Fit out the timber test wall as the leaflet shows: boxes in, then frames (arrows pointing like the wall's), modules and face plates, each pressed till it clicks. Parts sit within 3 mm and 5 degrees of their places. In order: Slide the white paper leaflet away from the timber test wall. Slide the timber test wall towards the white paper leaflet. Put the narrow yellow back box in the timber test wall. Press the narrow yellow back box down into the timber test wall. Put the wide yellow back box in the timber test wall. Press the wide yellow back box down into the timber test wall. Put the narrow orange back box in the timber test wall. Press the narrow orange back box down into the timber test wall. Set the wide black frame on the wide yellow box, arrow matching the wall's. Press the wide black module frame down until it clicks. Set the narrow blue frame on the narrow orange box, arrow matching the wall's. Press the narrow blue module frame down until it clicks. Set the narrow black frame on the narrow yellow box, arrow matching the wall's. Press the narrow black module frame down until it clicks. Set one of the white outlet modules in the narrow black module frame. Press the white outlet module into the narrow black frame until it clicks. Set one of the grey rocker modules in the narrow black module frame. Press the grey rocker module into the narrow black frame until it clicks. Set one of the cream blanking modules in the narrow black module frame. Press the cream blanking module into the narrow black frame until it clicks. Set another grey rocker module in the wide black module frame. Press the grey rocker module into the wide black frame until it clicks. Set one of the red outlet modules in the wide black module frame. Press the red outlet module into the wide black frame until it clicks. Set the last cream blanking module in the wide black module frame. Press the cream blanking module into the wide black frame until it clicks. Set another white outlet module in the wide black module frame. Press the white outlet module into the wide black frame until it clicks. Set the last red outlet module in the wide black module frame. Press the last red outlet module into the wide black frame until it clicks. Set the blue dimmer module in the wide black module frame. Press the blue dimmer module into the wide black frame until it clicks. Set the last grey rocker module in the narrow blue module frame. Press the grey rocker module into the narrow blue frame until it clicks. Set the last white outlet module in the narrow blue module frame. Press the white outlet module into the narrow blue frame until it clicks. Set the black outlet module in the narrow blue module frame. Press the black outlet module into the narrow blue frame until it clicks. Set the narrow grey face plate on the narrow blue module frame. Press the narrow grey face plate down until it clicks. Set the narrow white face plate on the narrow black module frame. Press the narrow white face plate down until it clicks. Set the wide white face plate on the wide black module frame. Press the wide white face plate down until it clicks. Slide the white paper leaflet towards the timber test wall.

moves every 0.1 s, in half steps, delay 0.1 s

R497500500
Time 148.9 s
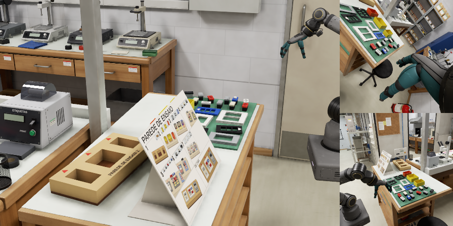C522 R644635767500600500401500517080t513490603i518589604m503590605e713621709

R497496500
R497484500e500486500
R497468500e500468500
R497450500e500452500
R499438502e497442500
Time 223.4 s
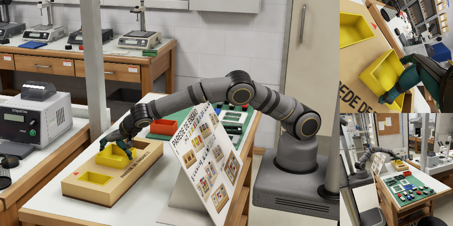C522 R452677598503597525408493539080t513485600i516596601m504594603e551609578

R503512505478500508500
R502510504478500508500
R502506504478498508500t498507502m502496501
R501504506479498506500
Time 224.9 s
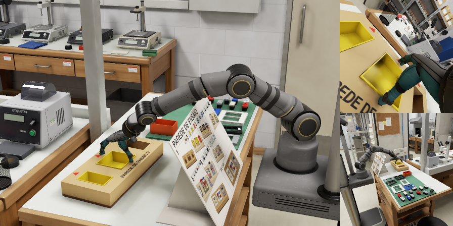C522 R452679598497600508408494539080t512482599i517597600m505596602e552606583

Rt501499499i501501498m499503498
Ri501500500m499502499
hold
hold
R500492503
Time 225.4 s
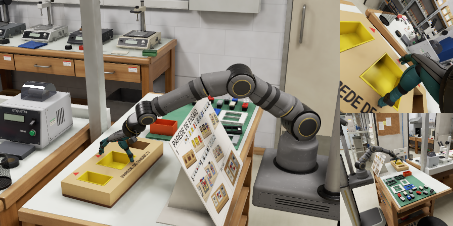C522 R452679598497600507408494539080t512480598i518600598m504599599e552605583

R500486503i500499500
R500482503
R502486501t500502502i500496503m500498502
R502490501498500499500t500507505i500491506m500492505
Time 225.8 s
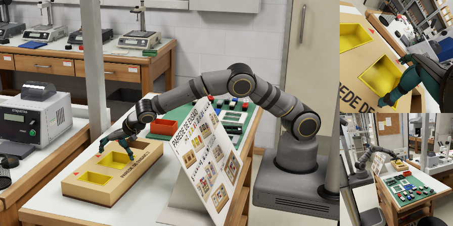C522 R452677598497600507408494539080t512480598i518598599m504599600e553605583

R500492500496500499500i500493504m500496502
R500494500494502498500t500512503i500493502m500496501
R500496500493502496500t500504501i500496501m500498501
R500498500493502496500t500503501i500498501m500496502
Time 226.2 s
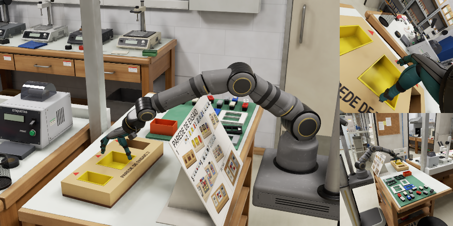C522 R452676598498600505408496540080t512490603i517589603m504594603e553604584

R500500500491502498500m500496503
R502500501491500498500t500501501i500499501m500498501
R502500501t501517503i500489503m500494501
R500504503496500499500t500499500i501500500m500498500
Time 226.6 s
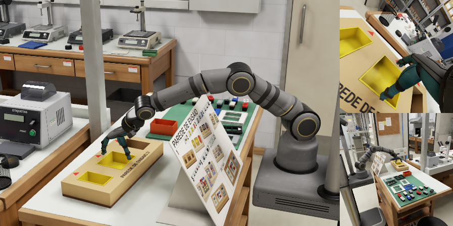C522 R452676597499600501409499540080t512491604i517588604m504590605e552605586

R499510502t500497499i500502499
R500516503i500505499
R502518501
R502518501
